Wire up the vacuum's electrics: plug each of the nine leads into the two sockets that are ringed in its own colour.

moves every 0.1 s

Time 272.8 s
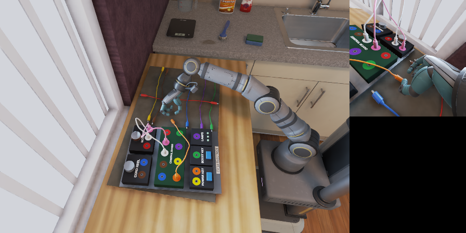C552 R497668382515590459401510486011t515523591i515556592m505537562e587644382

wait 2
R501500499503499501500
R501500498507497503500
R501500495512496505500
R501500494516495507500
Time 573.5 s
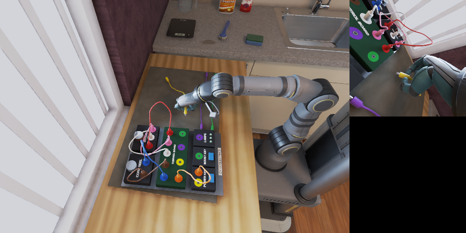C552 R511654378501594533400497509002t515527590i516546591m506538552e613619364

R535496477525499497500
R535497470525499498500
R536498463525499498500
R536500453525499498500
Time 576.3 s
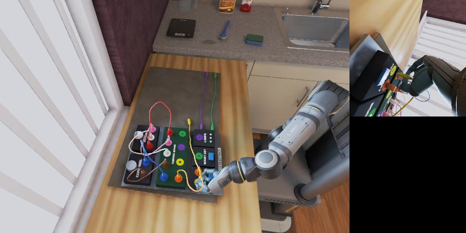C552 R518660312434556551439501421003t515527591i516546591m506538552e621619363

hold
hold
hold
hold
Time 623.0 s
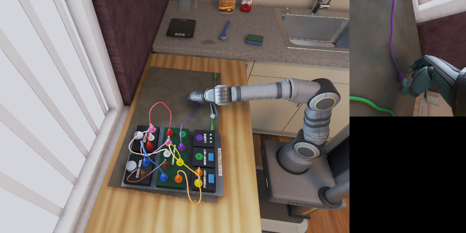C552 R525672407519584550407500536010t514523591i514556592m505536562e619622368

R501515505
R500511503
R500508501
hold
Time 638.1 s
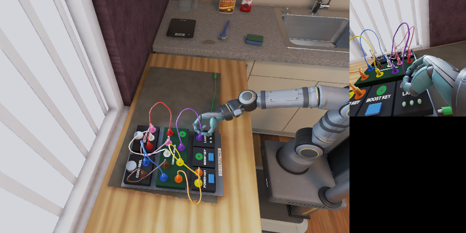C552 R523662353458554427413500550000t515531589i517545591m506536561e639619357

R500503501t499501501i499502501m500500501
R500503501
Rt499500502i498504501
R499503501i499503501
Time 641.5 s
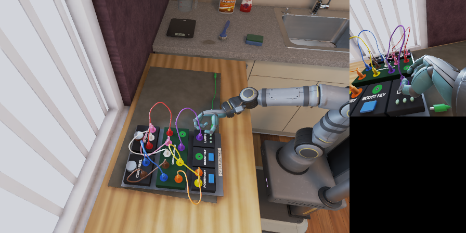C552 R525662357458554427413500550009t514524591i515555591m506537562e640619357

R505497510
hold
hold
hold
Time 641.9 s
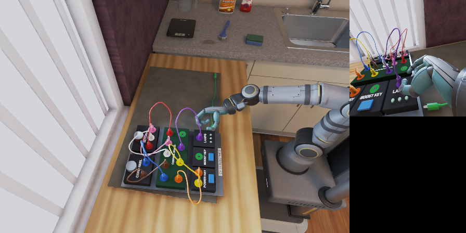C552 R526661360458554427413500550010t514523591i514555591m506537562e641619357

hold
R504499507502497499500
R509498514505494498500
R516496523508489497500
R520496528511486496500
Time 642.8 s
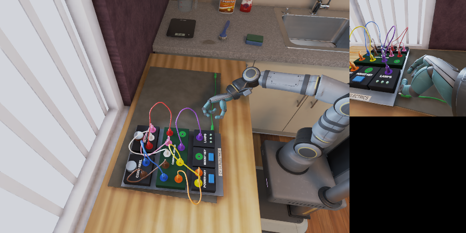C552 R537661373479570431404498527010t514523591i514555591m506537562e638619360

R507532509511486496500
R503531503508490497500
R500521501505494498500
hold
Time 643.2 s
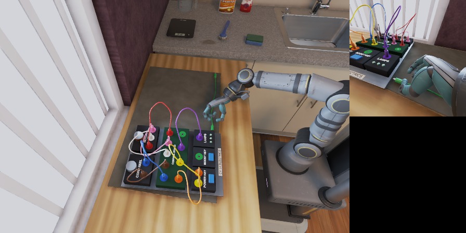C552 R539671375491577437401500514010t514523591i514555591m506537562e634619362

R499504500501499500500
hold
hold
hold
R500503497
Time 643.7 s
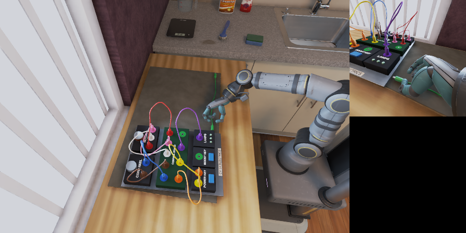C552 R539672375492578438401500513010t514523591i514555591m506537562e633619363

R500506494
R499511492
R499513492
R499514494
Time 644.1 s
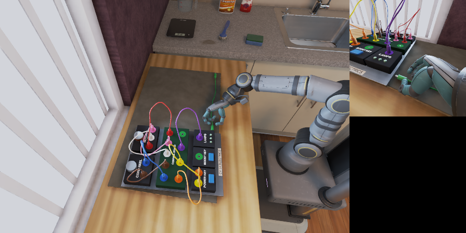C552 R539675373491578438401500513010t514523591i514555591m506537562e633619362

R500512496500501500500
R500510498
R500507500
R499504500
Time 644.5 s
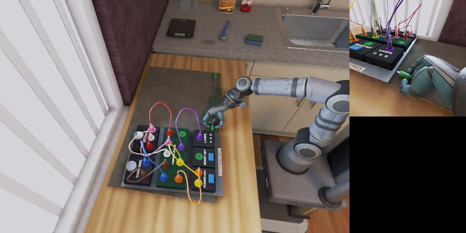C552 R539678372491578438401500514010t515523590i514555591m506537562e633619362

hold
Rm499500500
Ri500501501
hold
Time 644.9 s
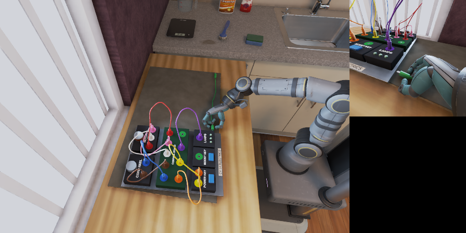C552 R539678372491578438401500514010t515523590i515555591m505537562e633619362

Rt499499501
R499503500i499501501
Rt498499501
R499502500
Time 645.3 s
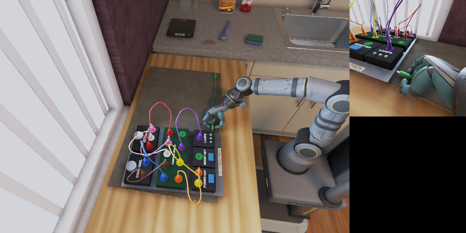C552 R539678372491578438401500514010t515523590i515555591m505537562e633619362

R499501500i499502501
Rm501500500
hold
hold
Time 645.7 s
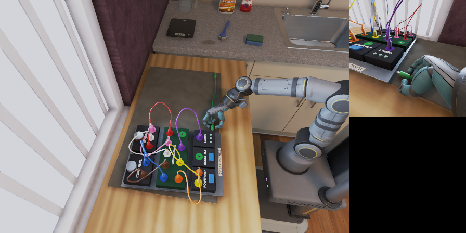C552 R539678372491578438401500514010t515523590i514555591m505537562e633619362

Rt498499501
Ri499502501
Rt499504500i500497500
Rt500505500i501495500
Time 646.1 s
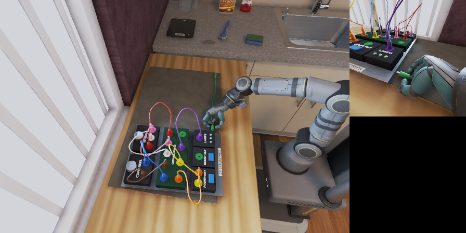C552 R539678372491578438401500514010t515523591i514556592m506537562e633619362

hold
R499501500i501495500
Ri500495500
Ri500495500
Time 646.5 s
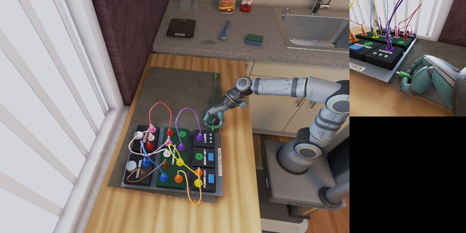C552 R539678372491578438401500514004t515526591i515550592m506537562e633619362

Rt499503500i499500500
Rt500502498i501496498
R500501500t500508496i502491495m500500498
Rt501512493i503486492m500500497
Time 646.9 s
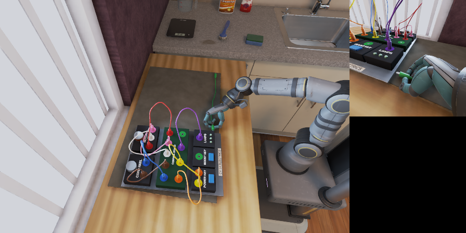C552 R538678372491578438401500514002t515527590i516548591m506537562e633619362

R500499500t501510495i502489494
R499496500t500509496i501491496m500500497
R499492500t500505498i501495498m500500497
R500487501
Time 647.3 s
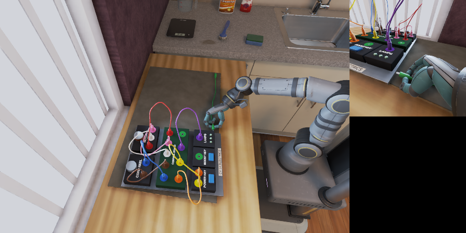C552 R538677372491578438401500514002t515528590i515547592m506537558e634619362

R500484501i501494497m500500497
R500485501
R499488500
Rm500500498
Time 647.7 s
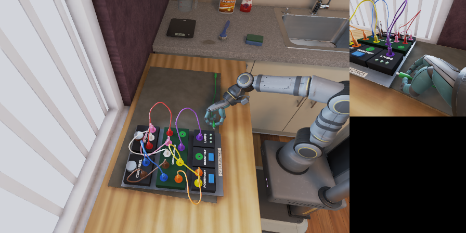C552 R539672372491578438401500514002t515527590i515547592m506537555e635619361

hold
hold
Rm500501498
R500500501
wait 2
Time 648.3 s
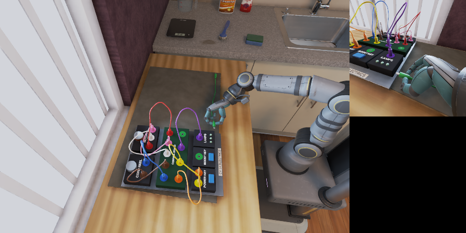C552 R538672372491578438401500514002t515527590i515547592m506538552e635619361

R500492500503498502500
R500484499506495504500
R500474497510492507500
R499469495513490509500
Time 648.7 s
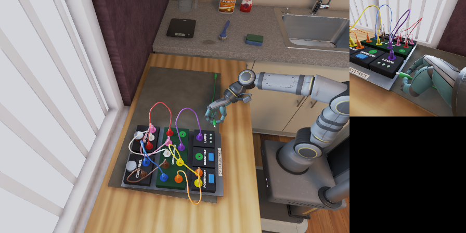C552 R539667372490581442401495510003t515527590i515547592m506538552e636619361

R499471492516488511500
R498477489517488512500
R498484487517488512500
R498489486516488511500
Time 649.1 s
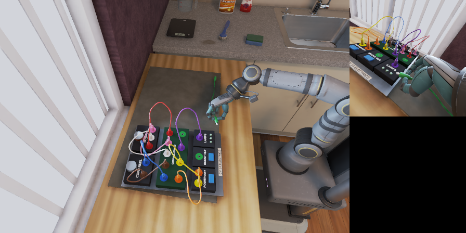C552 R538660369487589456402482495003t515527590i515547592m506538552e639619359

R498492485516488511500
R497494484516488511500
R497496482517488512500
R497496482517488512500
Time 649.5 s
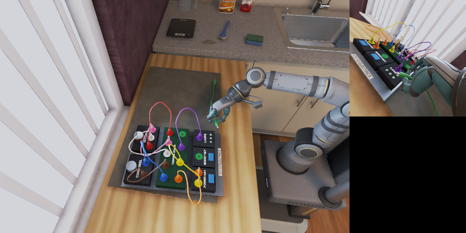C552 R537658364480594471406473477003t515527590i515547592m506538552e642619357

R497496482517488512500
R497497482517488511500
R497497482516488511500
R497497482516487511500
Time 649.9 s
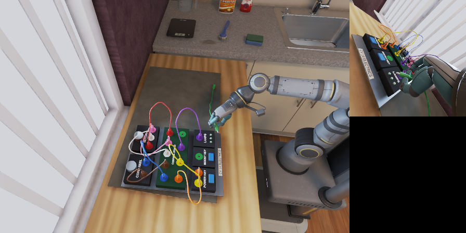C552 R536656359471595486415468459003t515527590i515547592m506538552e645619356

R497497482516487512500
R497498483517488512500
R496498484517488512500
R496499484517488512500
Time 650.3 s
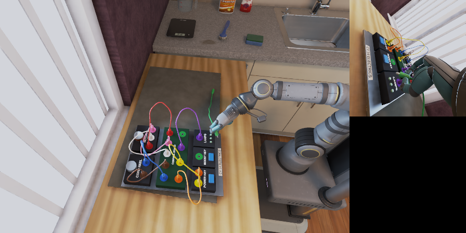C552 R534656353459591499426467441003t515527590i515547592m506538552e648620355

R495499484517488511500
R494500484516488511500
R492501484516488511500
R491502483516488512500
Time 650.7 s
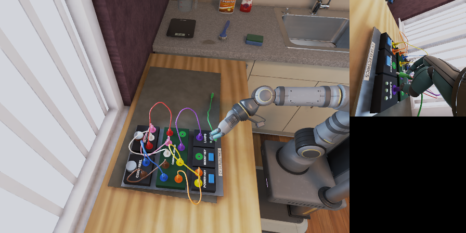C552 R532655348447584510440471426003t515527590i515547592m506538552e648620356

R489503483517488512500
R487504483517488512500
R486506484517488512500
R485507485517488512500
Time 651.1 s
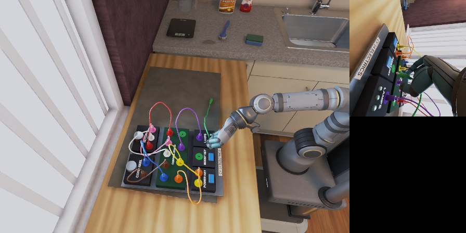C552 R528656343435574517454480413003t515527590i515547592m506538552e647619357

R484507485516488511500
R484507486516488511500
R485507487515489510500
R487506489513490510500
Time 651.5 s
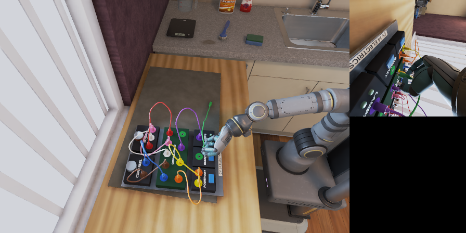C552 R523658338424561520468492405003t515527590i515547592m506538552e642619358

R490504492510492508500
R493503495507494505500
R496501497504497503500
hold
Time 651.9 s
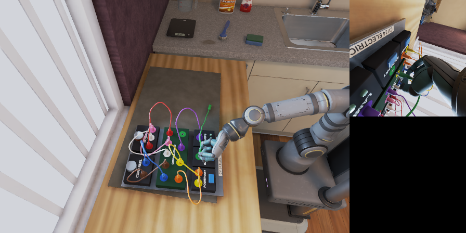C552 R520659335418554520476499403003t515527590i515547592m506538552e640619358

hold
hold
hold
R499502500
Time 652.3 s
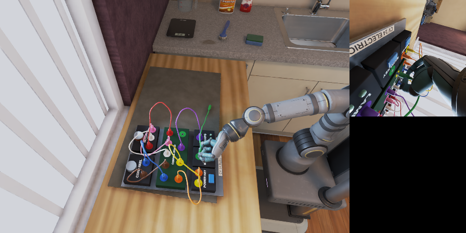C552 R520659335418553520476500403003t515527590i515547592m506538552e640619358

R499505500498500501500
R499507500497500501500
R499507500497500501500
R499506500
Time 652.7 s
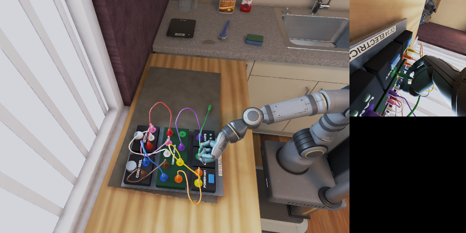C552 R519661335417553519476497403003t515527590i515547592m506538552e639619358

R499505500
R499504501
R500503501
R500503501
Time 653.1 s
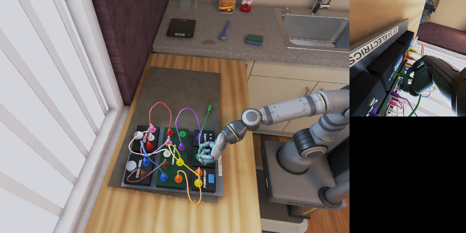C552 R519662335417553518476496403002t515527590i515547592m506538552e639619359

R500504501
Rt501507497i501493496
Rt501509496i501492495
Rt502510496i502491495
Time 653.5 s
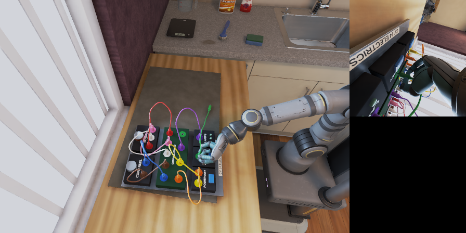C552 R519663335417553518476496403002t514528590i515547591m506538552e639619359

Rt502511495i502490494
Rt502512494i502489493
Rt502512494i502488493
hold
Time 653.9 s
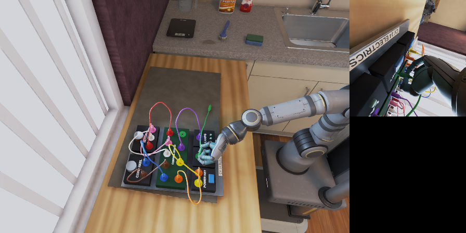C552 R519663335417553518476496403002t514528590i517547591m506538552e639619359

hold
R499501501
R499501502t504518490i504483489
Rt504521487i505481486
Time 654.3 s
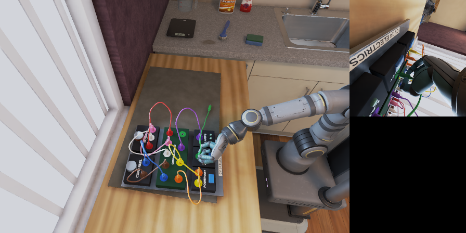C552 R519663335417553518476496403002t514528590i516546591m506538552e639619359

R499503503
R499504502t504522486i505480485
R499506502
R499507502
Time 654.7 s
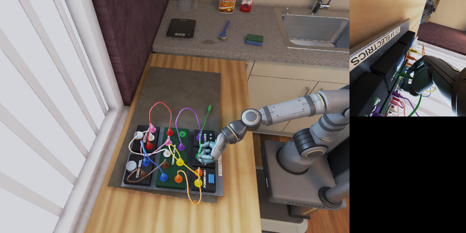C552 R519663335417553518476496403001t514529590i516547591m506538552e639619359

R499508502
R499508502
R499509502
R499510502
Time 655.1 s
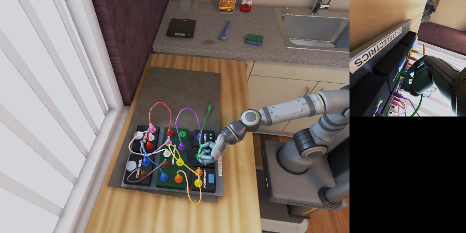C552 R519664335417552518476496403000t514529590i515547591m506538552e638619359

R499511502
R499509502
hold
R499508502
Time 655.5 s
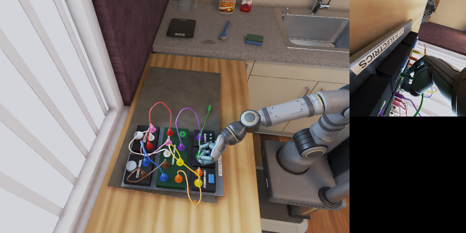C552 R519665335417552518476496403000t513529590i515547592m506538552e638619359

hold
hold
hold
R500503501t502511494i502488493
R500500500t501500500i500499500
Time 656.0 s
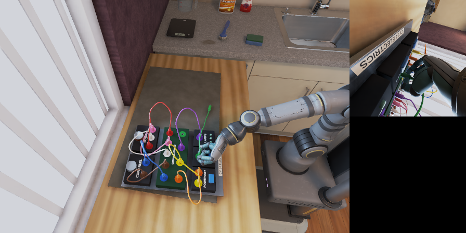C552 R519666335417553518476496403001t512529589i516547592m506538552e638619359

R500499500t500499500i500501500
R500499500t500498500i499501500
R502496500t500498500i499501500
R504494500t501498500i500502500
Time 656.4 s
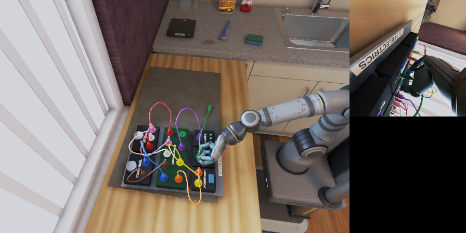C552 R520665335417553518476496403005t512526590i515549592m506538552e639619359

R508490499t501494500i499508499m500499504
R510487498m500499505
R512485498t501498500i499505499m499500506
R512485498t501501501i500501500m499500505
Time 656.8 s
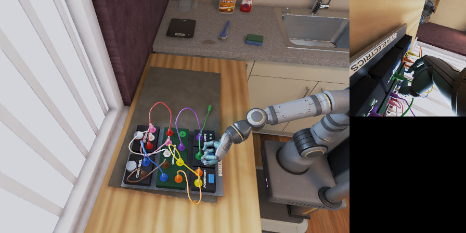C552 R523661334417553518476496403012t513522590i514556591m505537558e642619359

R510488499m500500505
R508491499e510501495
hold
Rm500500501
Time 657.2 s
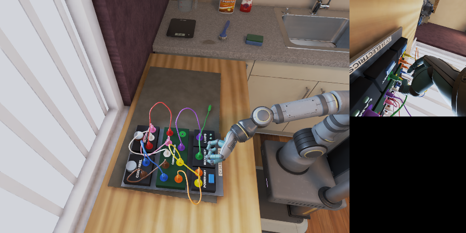C552 R526658334417553518476496403011t514523591i515556592m506537562e646619357

hold
hold
hold
R503493503499504500500
R506487505497508499500
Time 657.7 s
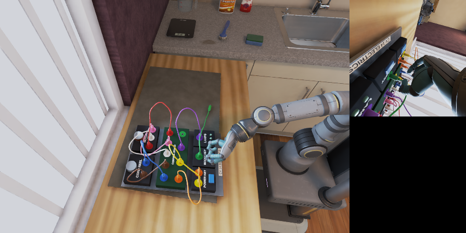C552 R526657334418553520474496403010t514523591i515556592m505537562e647619357

R511478508496514498500
R513473510495518497500
R514472514495521496500
R513475518495522496500
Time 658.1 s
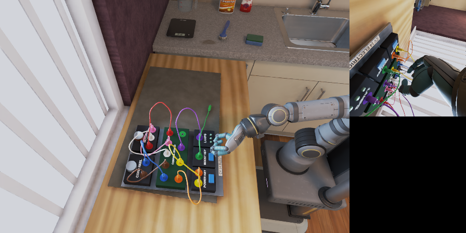C552 R531649338424557532456492411010t514523591i515556592m505537562e654621352

R510480529495523496500
R507485540494523496500
R504491551494523496500
R502495556494523496500
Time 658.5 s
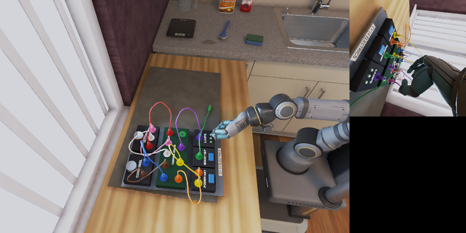C552 R534644351437563546434489426010t514523591i515556592m505537562e657624343

R500497559495523496500e488502483
R500499559495523496500e484500485
R500502558495523496500e482500487
R500506555495522496500e480499490
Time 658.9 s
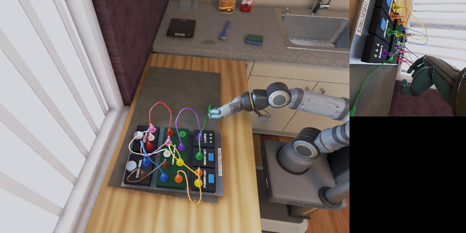C552 R535644371454568557417489446010t514523591i515556592m505537562e652624339

R500511547494522496500
R500514539494522496500
R500517530495523496500
R499518524495523496500
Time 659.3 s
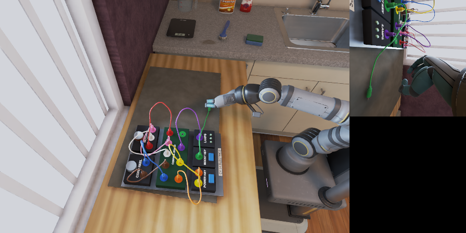C552 R536649383472574562405490469010t514523591i515556592m505537562e646624335

R499520519495523497500
R499522518495522497500
R499525516495522496500
R500527516495522496500
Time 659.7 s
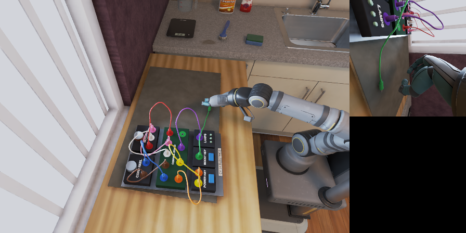C552 R536657389491578562400493495010t514523591i515556592m505537562e638626330

R500528515494523496500
R500527515495522496500
R499525514495520496500
R499523513496518497500e471513489
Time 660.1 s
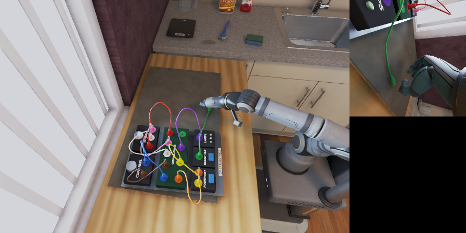C552 R537665393509581557402498519010t514523591i515556592m505537562e628629325

R500518510496514498500
R500513507497510499500
hold
hold
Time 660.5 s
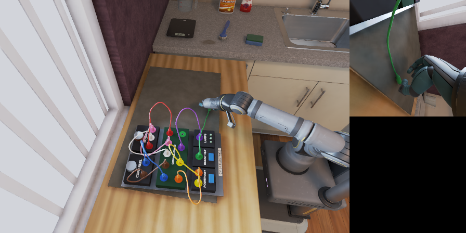C552 R537670395517583553405500530010t514523591i515556592m505537562e622632323

hold
hold
R501503504501500499500
R502507507502501499500
R503512510503501499500
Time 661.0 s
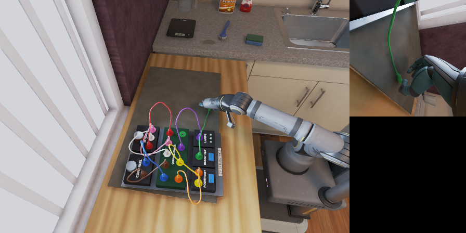C552 R538671396517582554405500530010t514523591i515556592m505537562e621632323

R503515511503501499500
R502515509
R501514506
R500510503
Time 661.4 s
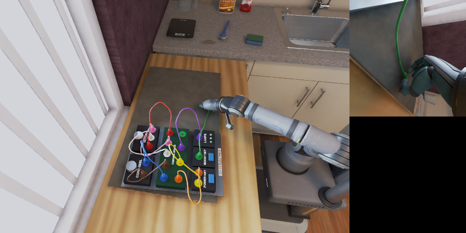C552 R539676399518581556405500531010t514523591i515556592m505537562e620633323

R500508502
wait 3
R500502500t501500500
hold
R500503501
Rt501499500
hold
